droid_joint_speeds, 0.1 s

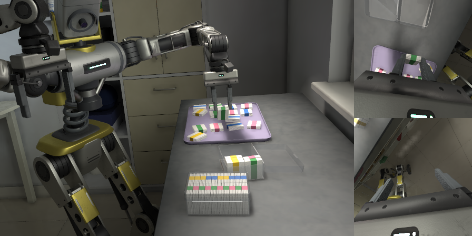R joints -6 113 33 114 -57 102 -144, 316 -342 309, 0 0 -100, 0 -100 0, 110. L joints 104 53 -101 104 -82 78 -4, 463 211 150, 11 -13 -99, -81 -58 -1, 38. Torso joints 366. Base. Camera 1012 -797 518, -56 76 -33, 82 57 -8

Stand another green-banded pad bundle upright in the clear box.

[0.00, 0.01, 0.01, -0.01, 0.01, 0.01, 0.00, 0.00, -0.10, -0.12, -0.08, -0.27, 0.08, -0.82, -0.14, 0.67, -0.005, 0.000, 0.000, 0.00]
